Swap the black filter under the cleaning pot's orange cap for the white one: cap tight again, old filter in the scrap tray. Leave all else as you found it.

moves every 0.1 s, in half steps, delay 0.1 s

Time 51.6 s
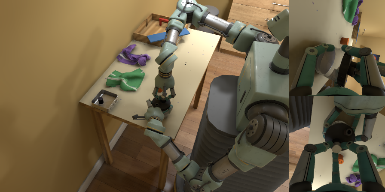C548 R522706438500600500417500555023t500479646i514513645m481505645e549626499 L510723436502542591452421538069t500522645i517495643m423459641e557725339

R503468499t500492500i508503500m493506501 Lt498482491
R500452511500496500500t500486500i516506500m488510501 Lt498482491
R499446532500490500500t500488500i514505501m490510501 Lt498482491
R498468558500480500500i509503501 Lt498482491
R497506584500472500500 Lt498482491
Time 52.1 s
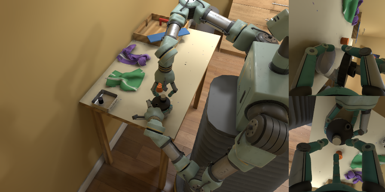C548 R521699441500600500415500552053t500465646i529518646m470516646e551622500 L510723436502542591452421538069t500522645i517495643m423460641e557725339

R496540601500466500500m499502500 Lt498482491
R493556607500464500500i501500500 Lt498482491
R494556605500464500500 Lt498482491
R495554599500466500500 Lt498482491
R495546583502470501500 Lt498483491
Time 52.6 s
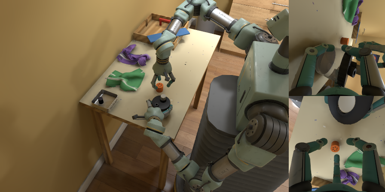C548 R520708464500600499404500528057t500464646i532519646m468518646e562625513 L510723436502542591452421538069t500522645i517495643m423460641e557725339

R497536565502478501500 Lt498483491
R500520539502486501500 Lt498483491
R501508518 Lt498483492
R501500503 Lt498483492
Lt498483492
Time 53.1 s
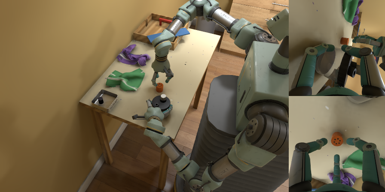C548 R520715475500600500401500515057t500464646i532519646m468518646e568628518 L510723436502542591452421538068t500522645i517495643m423460641e557725339

R501498498500500500500 Lt498483491
Lt498483491
R501498498 Lt498483492
R502504496t500501500i498499500m502499500 Lt498483492
R502516496t500505499i494496498m506496498 Lt498483492
R502532496t500501500i498499500m502499500 Lt498483492
R502544496t500505500i494496499m506497499 Lt498483492
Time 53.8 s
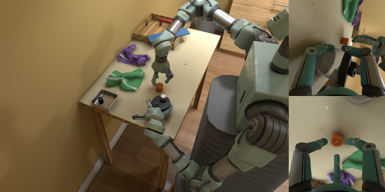C548 R520716475500600500401500515053t500465646i530518646m470517646e568629518 L510723436502542591452421538068t500522645i517495643m423460641e557725339

R501544498t500499501i502501501m498501501 Lt498483491
R501538498i502501501 Lt498483491
R501524498 Lt498483492
R501512498 Lt498483492
R501502498 Lt498483492
